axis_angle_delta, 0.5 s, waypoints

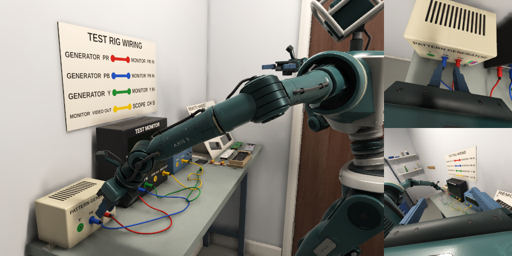R 380 -169 466, 28 96 -7, 96 -28 0, 110. L 449 698 75, 60 15 -79, 25 -97 0, 26. Base. Camera -154 1065 427, 63 -75 -19, -77 -64 1

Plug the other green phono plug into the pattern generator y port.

right position: 0.0 0.0 0.0
left position: 3.0 -18.8 1.2; rotation: 0.00 -0.02 -1.00 22.4
base: 0.0 0.0 0.0
